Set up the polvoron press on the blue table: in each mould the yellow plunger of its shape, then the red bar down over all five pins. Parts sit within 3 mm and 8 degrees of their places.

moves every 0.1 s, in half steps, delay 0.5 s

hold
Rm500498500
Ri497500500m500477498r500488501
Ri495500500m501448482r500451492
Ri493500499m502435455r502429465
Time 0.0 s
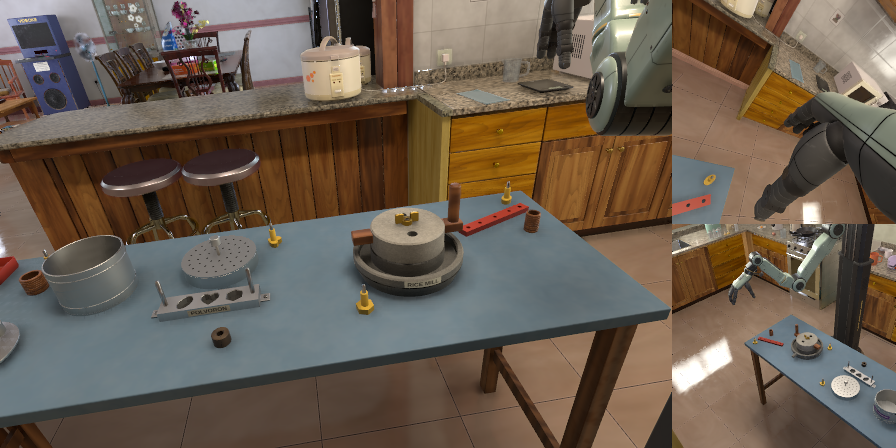C530 R609537471500600500517500599115t519487648i527625649m505626650r484626645e591535377

Rm502451449r503438437
Rm502478463r503470443
hold
Rm501498492r500500491
Ri499500500m500500494r500500498
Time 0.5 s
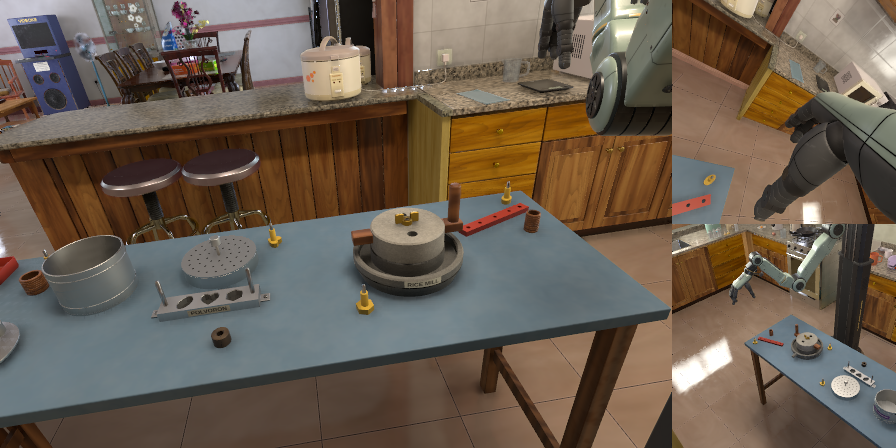C530 R609537471500600500517500599093t519487648i523624649m506575632r483578637e591535377

R497510500t500503501i500497500m500500495
R496528499500498500500t500507501i500494500
R488554498t500510501i500491500
R483580499500496500500t500511501i500490500
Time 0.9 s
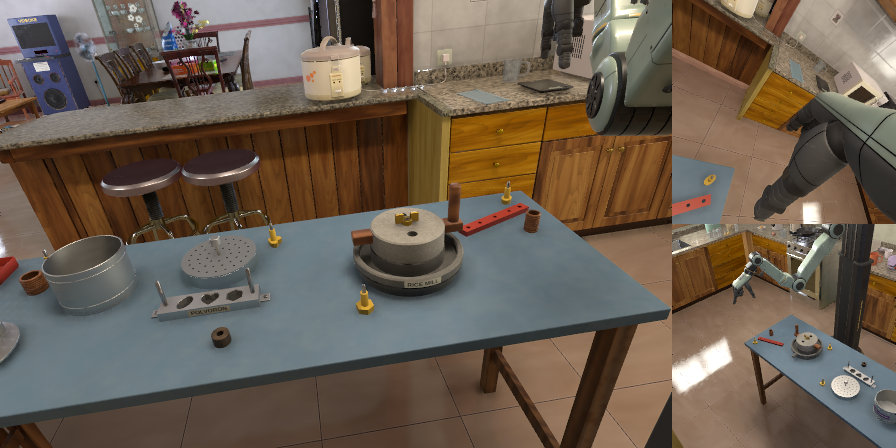C530 R609537471500600500517500599080t520487647i520621650m508553594r486548581e591535377

R479594501503494500500t500511500i500490500
R477598502503496500500t500511500i500490500
R477600502501496498500t500510500i500496500
R477598502501496498500t500499500
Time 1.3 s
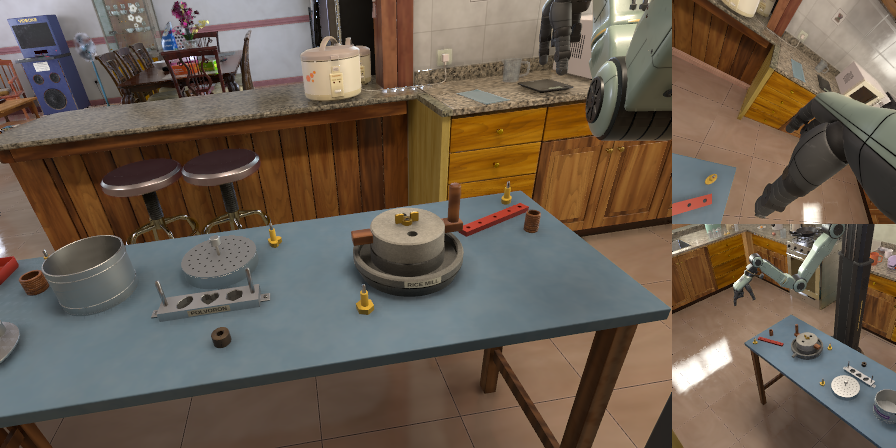C530 R608543470500600500516500599070t520494649i520614650m508553590r486548580e590538374

R477598502502494501500t500506500i500492500m500500498r500500498
R480598502502494501500t500500499i500499500m499500500r500500499
R483596502503496500500t500503500i500499500m500500501
R484592500503496500500t500502500i500499500m500500501r500500501
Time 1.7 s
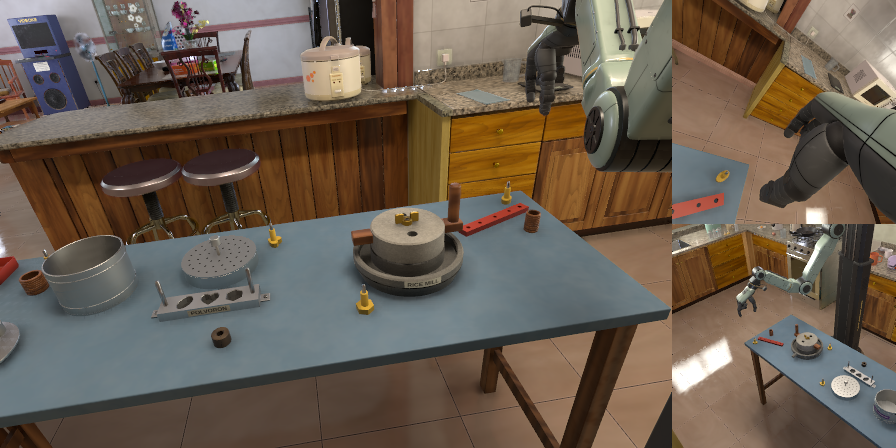C530 R603565471500600500513500599051t520507649i520602650m508553590r486548580e586544365

R490574499t500502500i500501500
R494550501503498500500
R497526500
hold
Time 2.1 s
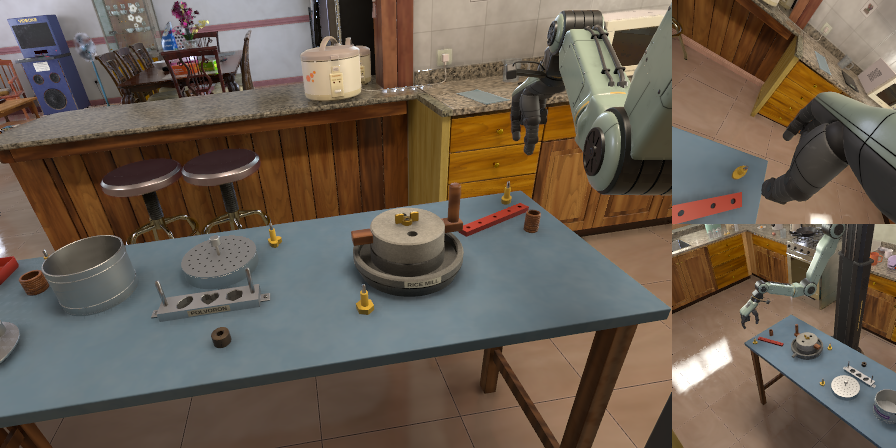C530 R599586471500600501509499600048t520509649i520600650m507552589r486548579e583548358

R500500500500500500500
hold
Rt500501500
R498504499t500504500i500497500
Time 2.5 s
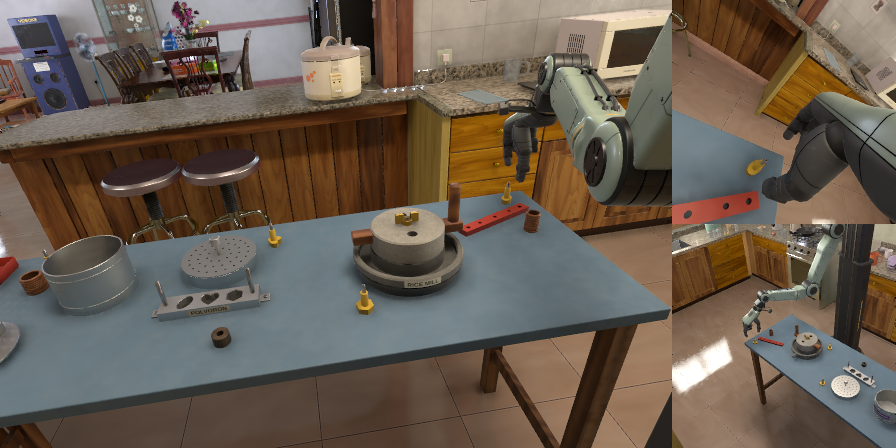C530 R597598471500600502507498600046t520511649i520601650m508553590r486548580e582549356

R497512500t500508500i500494500
R496516499t500510500i500490500
R497516500t500511500i500489500
R498518499t499510500i500489500
R497516500t499510500i500489500
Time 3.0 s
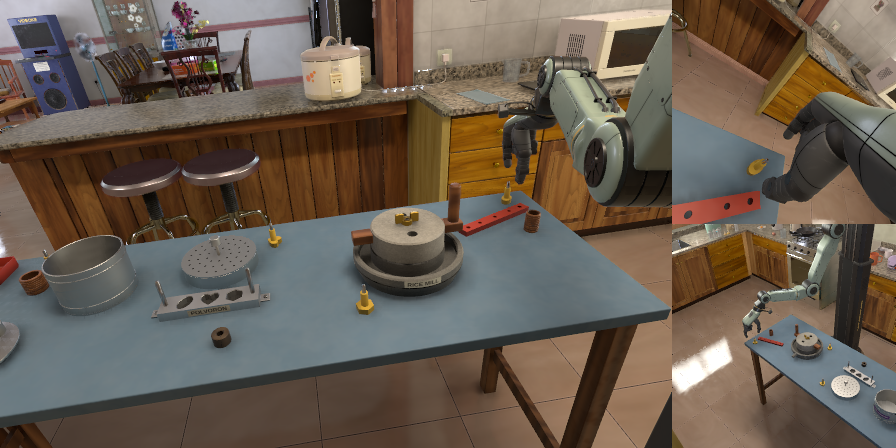C530 R597599471500600502507498600045t520512649i520601650m508553590r486548580e582549356

R496514499t500509500i501489500
R496514499t500509500i500494500
R498514499t501503500i501494500
R500512500t500503500
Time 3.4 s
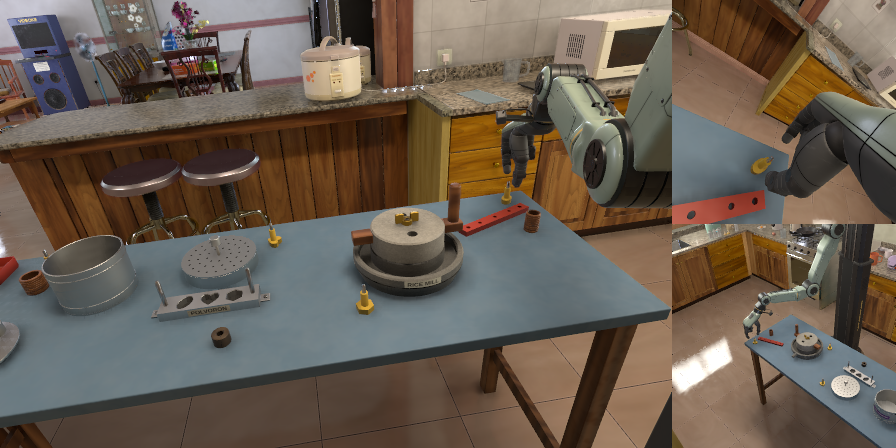C530 R596603471500600502507498600027t520524649i520588650m508552589r486548580e582549356

R497512500t500502499i500495499
R497512500t501507498i501491498m500500497r500500497
R498510499t500502500i499500500m500500501r501500500
R499508502i500502501m500500501
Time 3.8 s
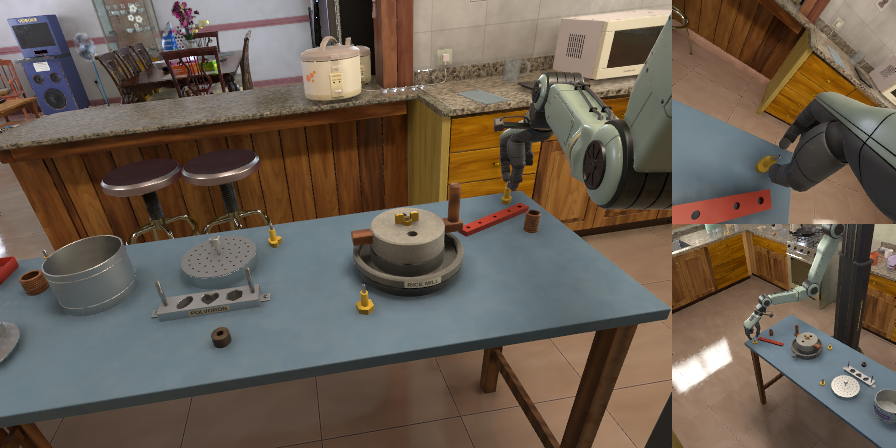C530 R595606471500600502507498600013t519534649i520579650m508552589r486548580e582549355

R499508502i499505501r500500502
R498508499
R498508499
R500506500t500501500i500499500
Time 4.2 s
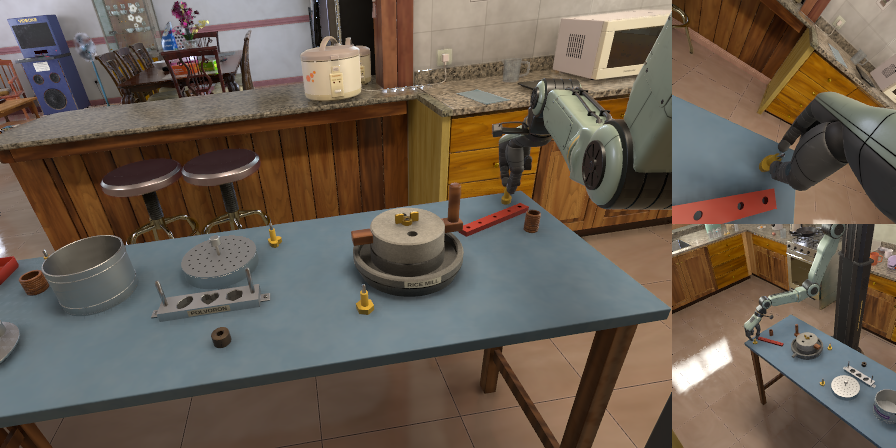C530 R595608471500600502507498600004t520538648i521571649m508552588r487548578e582549355

R500504500t500504500i501495500
R500504500t500506500
Ri501494500
Rt500505500i501495500
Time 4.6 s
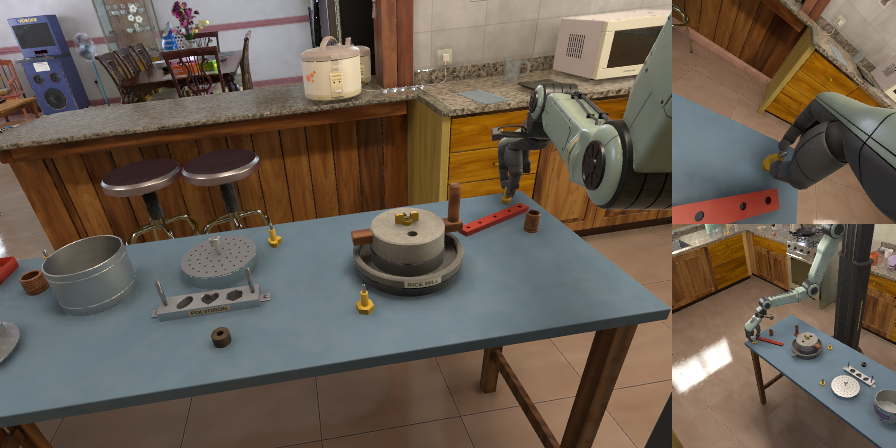C530 R595610471500600502507498600009t520536649i521576650m508553590r487548580e582549355

Rt500501500i500499500
Rt501507497i501493497m500500498r500500498
Rt501514495i502486495m500499496r500500496
Rt502518494i503482493
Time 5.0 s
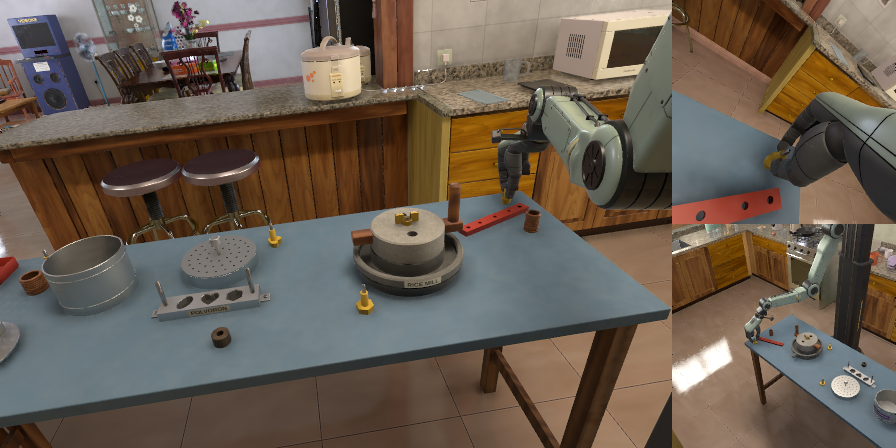C530 R595611471500600502507498600002t520541649i522572650m508553590r487549580e582549355

Rm500500496r500500496
Rm500500496r500500497
Rm500500496r500500497
R500492500m500500496r500501497
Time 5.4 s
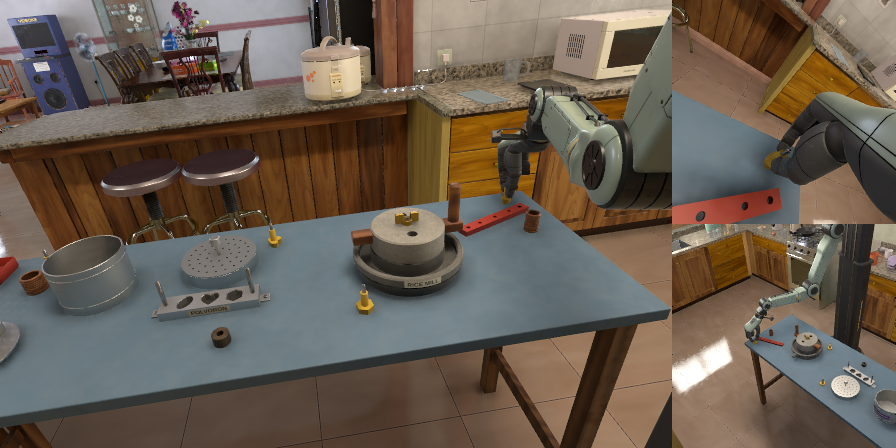C530 R595611471500600502507498600000t520542648i522570650m508552588r487549578e582549355

R500478500
R482464500m500500496r500501497
R454456498
R431454495500498500500m500500497r500501497
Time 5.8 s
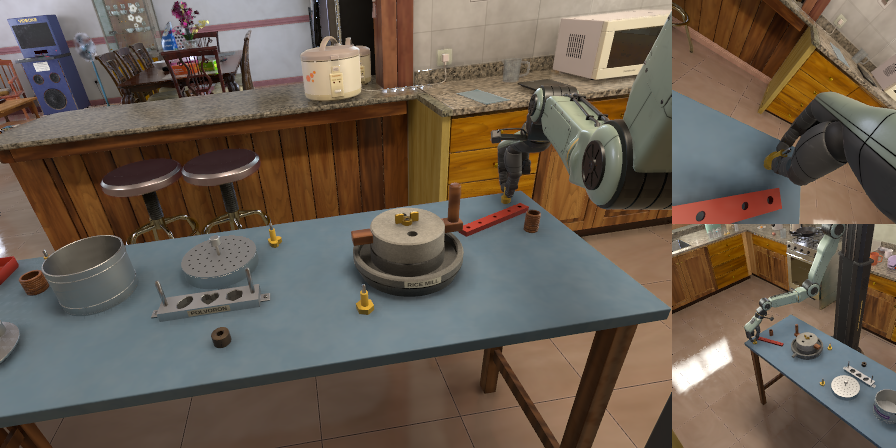C530 R595611471500600502507498600000t519543648i522569650m508552583r487549574e582549355

R414458491m500501497r500501497
R405464486
R402468481499498502500
R401472478
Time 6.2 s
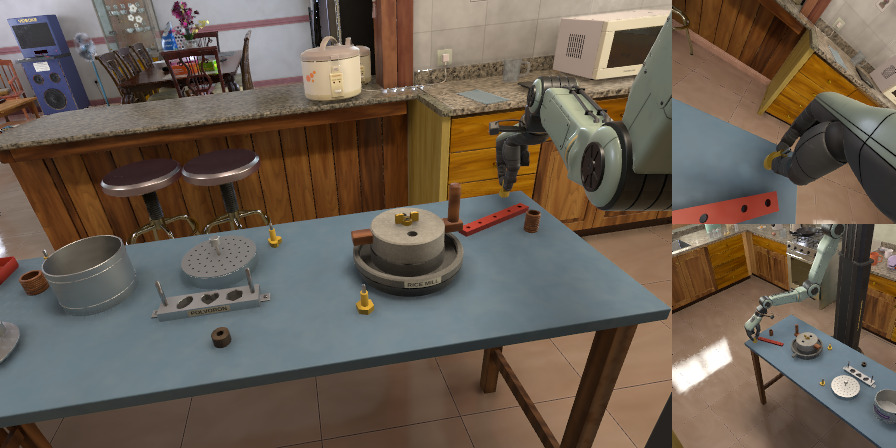C530 R590604471500600502507498600000t519543648i522569650m508552579r487550571e580550355

R401474475500498500500
R401478472
R401478469499498502500
R402480468
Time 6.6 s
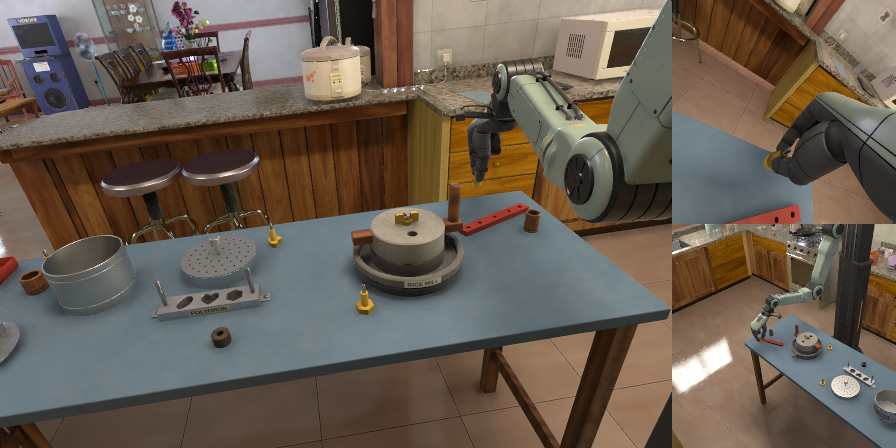C530 R570595468500600502506498600000t519543648i522569650m508553576r486551568e574551351

R404482465499498502500
R404486462
R403486461499496502500
R404488459
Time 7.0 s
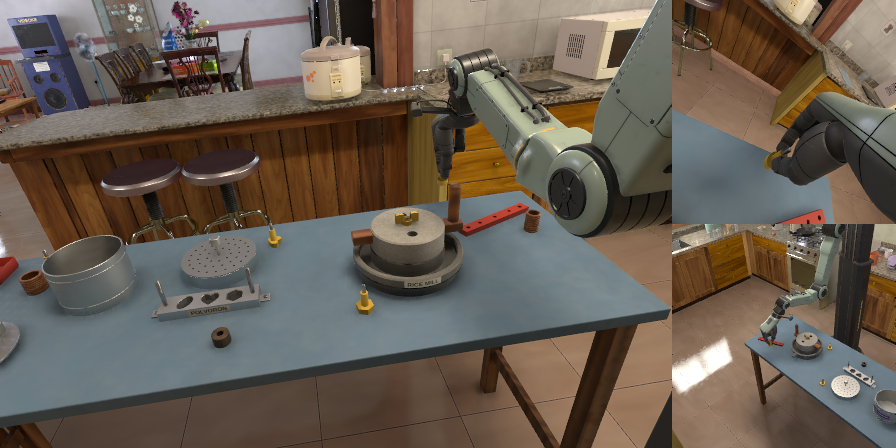C530 R548590462500600502505498600000t519543648i522569650m508553576r486551568e568552348

R405488458
R404490456500498500500
R405490455
R408492454
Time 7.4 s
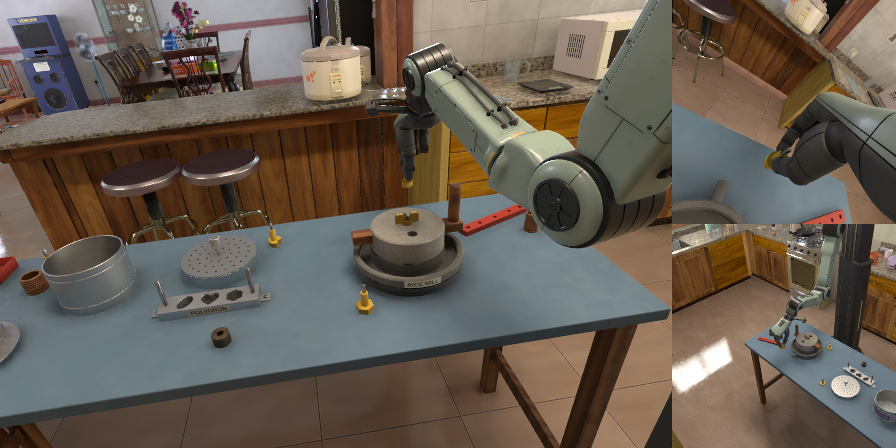C530 R526587454500600502503498600000t519543648i522569650m508553576r486551568e562553345

R406494453500498503500
R408496452t504516494i502484494m500501500r500501500
R409496450499498502500
R407496449
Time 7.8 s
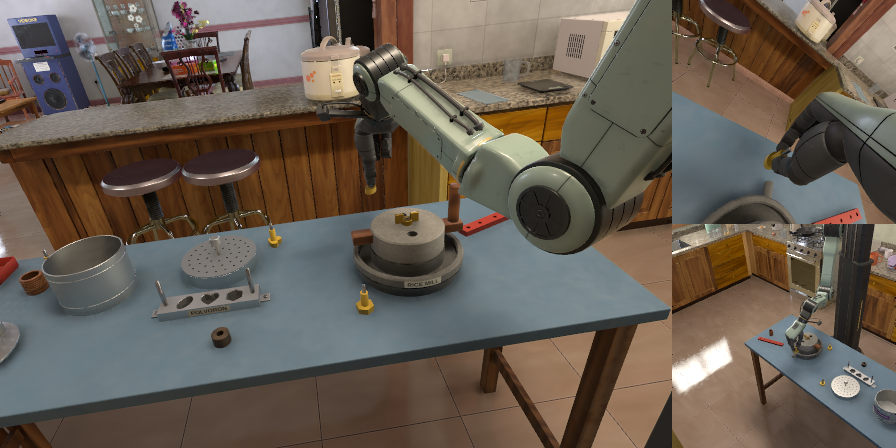C530 R505584444500600502502498600000t519543648i522569650m508553576r486551568e555552344

R409500447500498500500
R409500447
R410500446500498500500
R411502447
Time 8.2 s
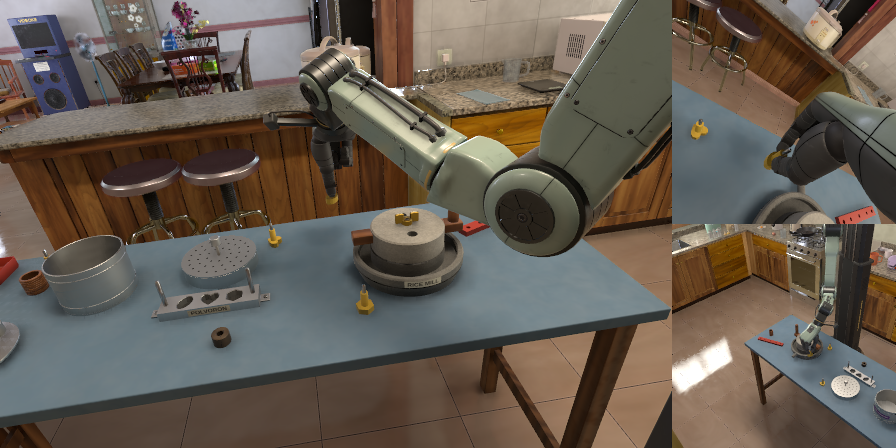C530 R484583433499600503501497600000t520543648i522569650m508554576r486551568e547550343

R411504444500496503500
R411504444
R412506443
R412508443500498500500
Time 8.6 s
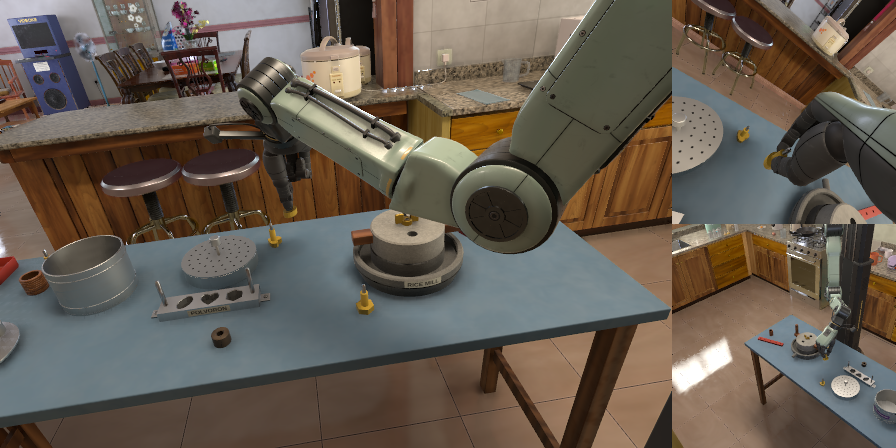C530 R464583421500600503500497600000t520543648i522569650m508554576r486552568e537547341

R414510441
R417512444
R421516445500498503500
R438516456
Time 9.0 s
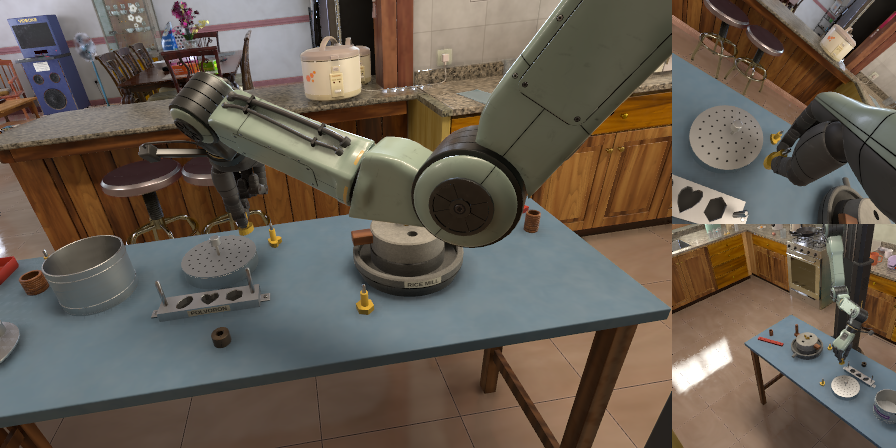C530 R444584409499600504499496600000t520543648i522569650m508554576r486552568e526542339

R461516472
R480510486
R494504495
hold
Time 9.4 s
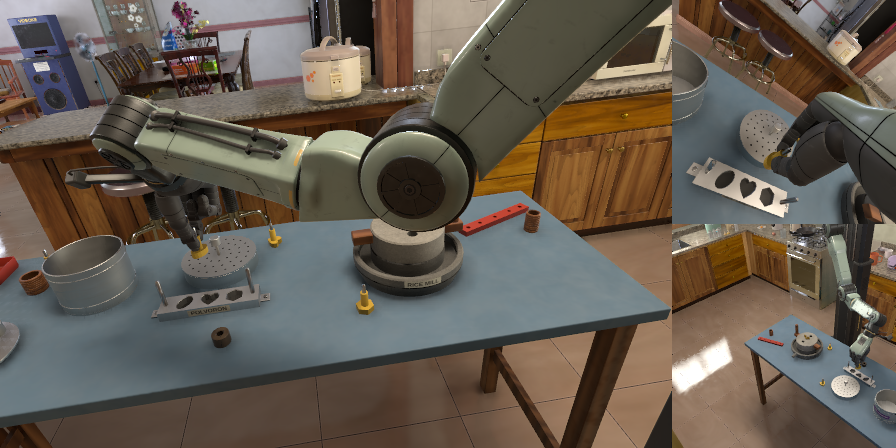C530 R425588396499600504497496600000t520543648i522569650m508554576r486552568e513535336

Rt502516495
hold
R500508500
R498522499500498500500
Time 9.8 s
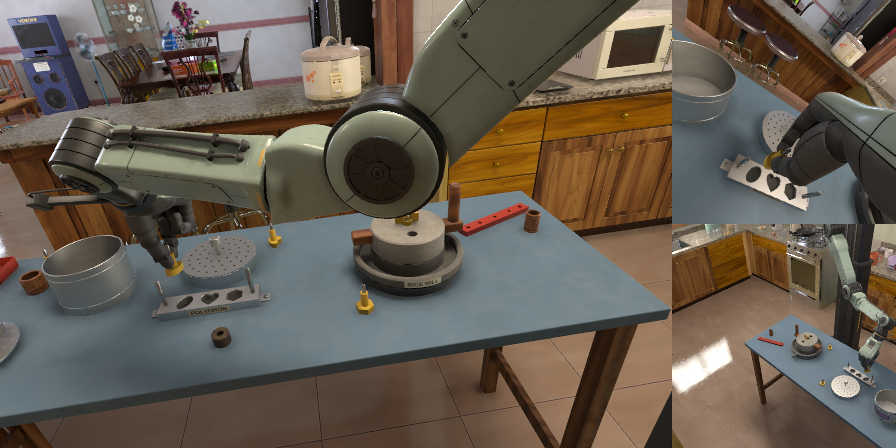C530 R419590392498600504497496600000t520543648i522569650m508554576r486552568e508531335

R500542497502494501500
R502560494502492501500
R504560493500492500500
R503542497
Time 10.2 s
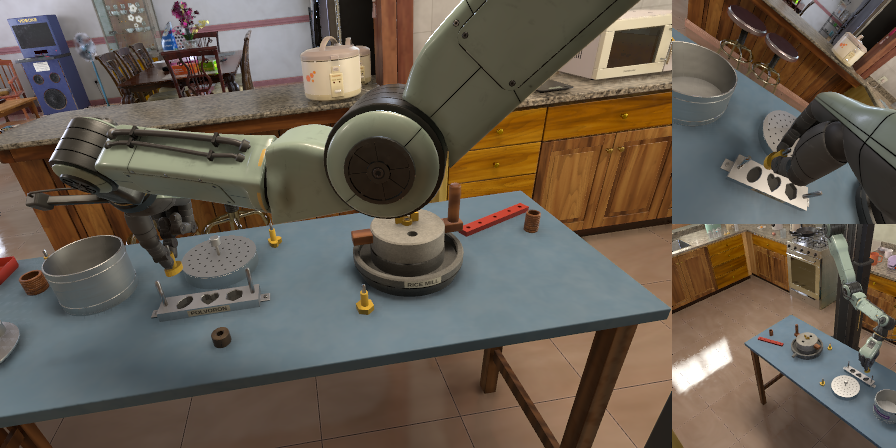C530 R419591392498600504497496600000t520543648i522569650m508554576r486552568e508531335

R501522498
hold
R500500500502500501500
hold
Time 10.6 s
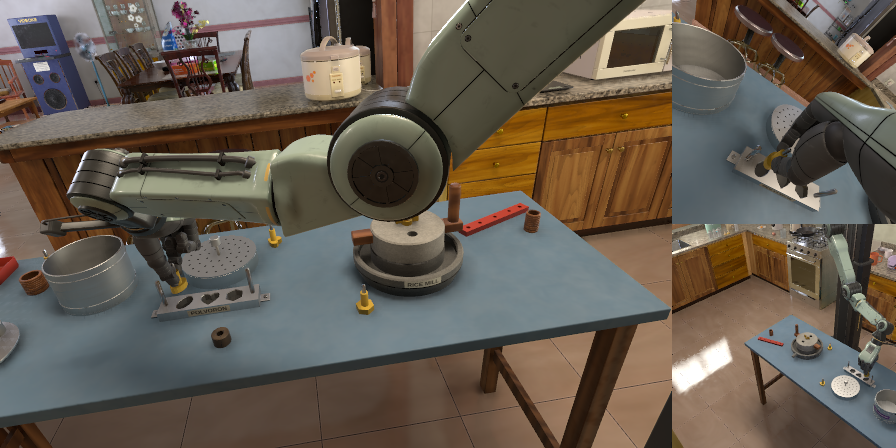C530 R420602391498600504492496600000t520543648i522569650m508554576r486552568e509532335

hold
hold
R499504502
R499508502
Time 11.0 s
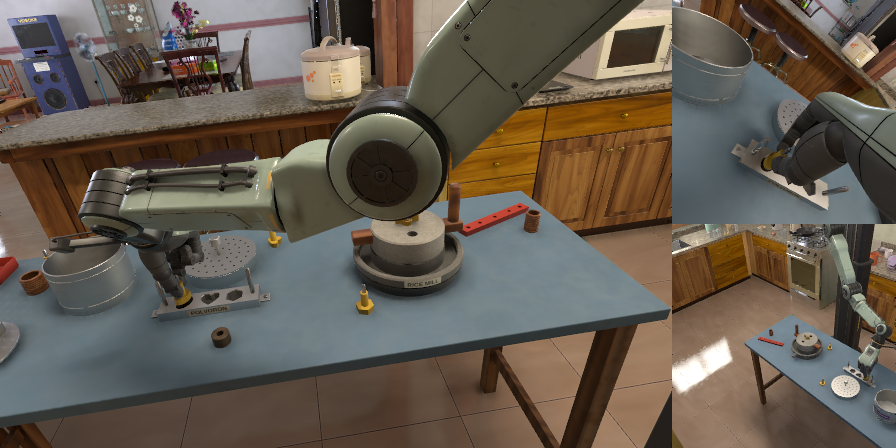C530 R420605391498600505492495600000t520543648i522569650m508554576r486552568e509532335

R502510501
R502510501
R500510500
R500510500
R502514501
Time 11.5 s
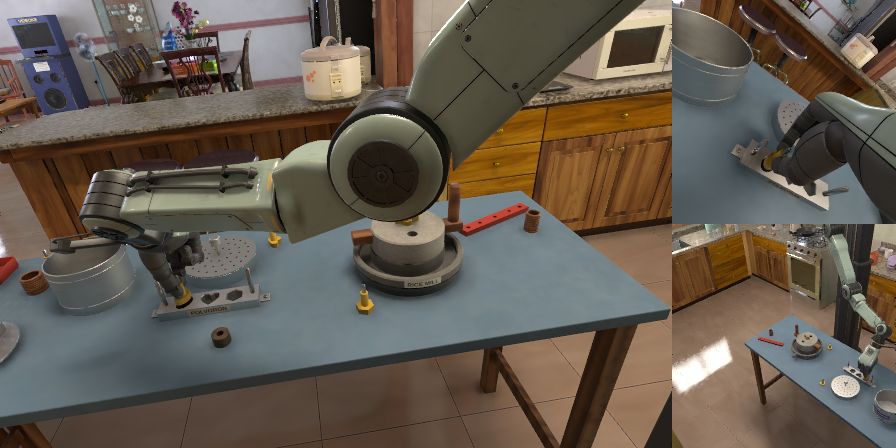C530 R419606391497600505491495600000t520543648i522569650m508554576r486552568e508531335

R500510500
R500506500
R500502500
hold
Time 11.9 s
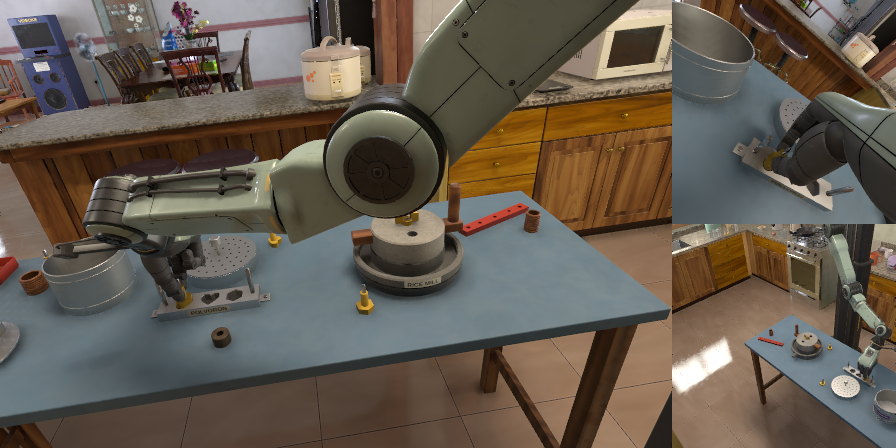C530 R420608391498600505492495600000t520543648i522569650m508554576r486552568e508531335

hold
Rt501511497i502489497
R500498500t500503499i500497499
Rt500499500i500501500
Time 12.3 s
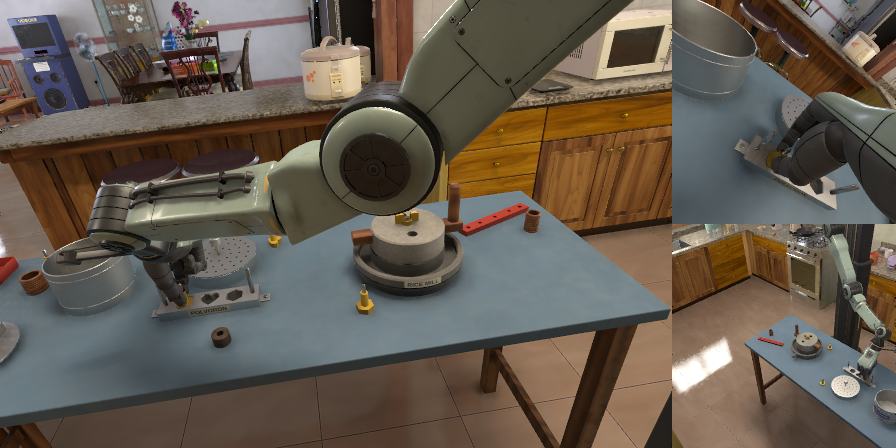C530 R420610391498600505491495600000t520543648i522569650m508554576r486552568e507530335

hold
Rt500499500i500501500
R500496500
R500482500t500497500i499503500
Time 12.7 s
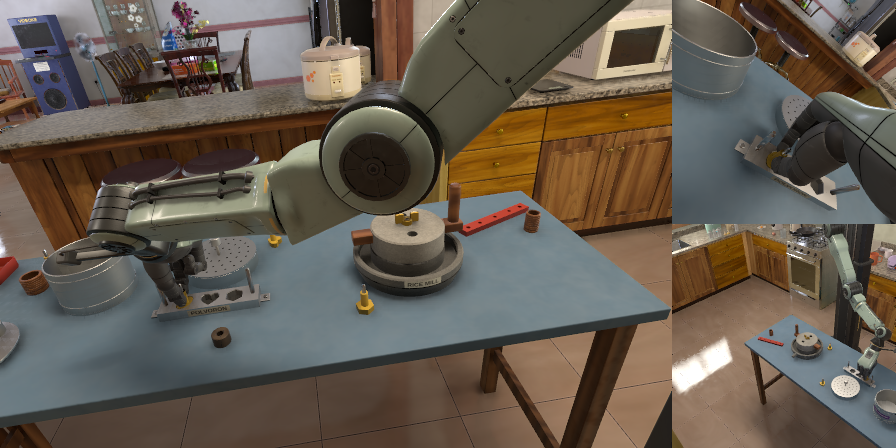C530 R420610391498600505492495600001t520542648i522570650m508554576r486552568e507530335

R502466501t500494500i499506500m500498504r500498504
R504450501m500499504r500499506
R511444506t500499500i500501500m500499509r500499506
R530448520498500499500t500498500i500502500m500500505r500499507
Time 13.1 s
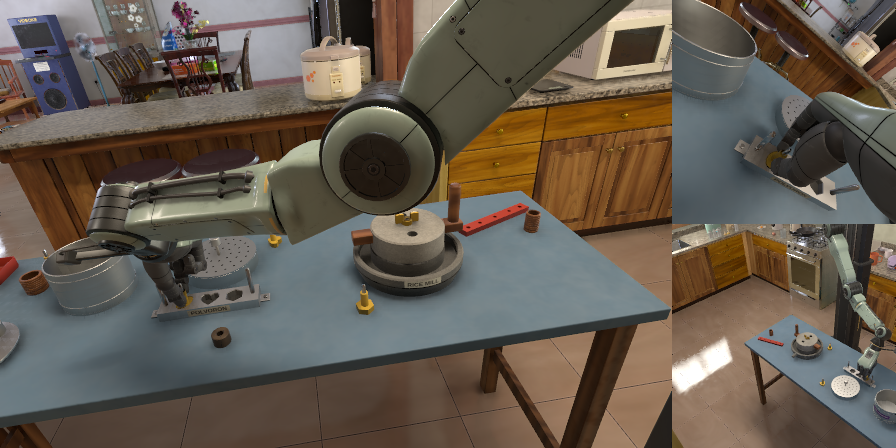C530 R420609391498600505492495600003t520540648i521571650m508554576r486552568e507531335

R553456536t500499500r500499506
R570470550497500497500m500500503r500498505
R574482561
R568494572498500499500
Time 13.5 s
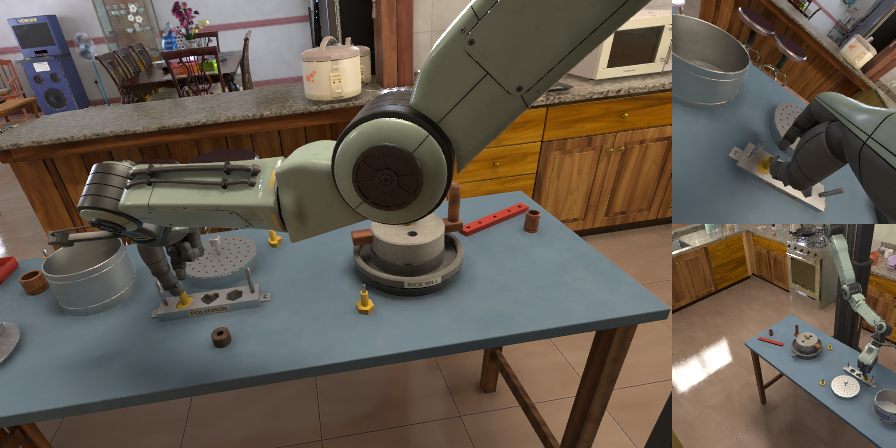C530 R421599392497600505491495599010t519535648i521577650m508553581r487550573e511534334

R563502578498500499500m500500503
R556506583
R548512587498500499500
R542514590m500500501
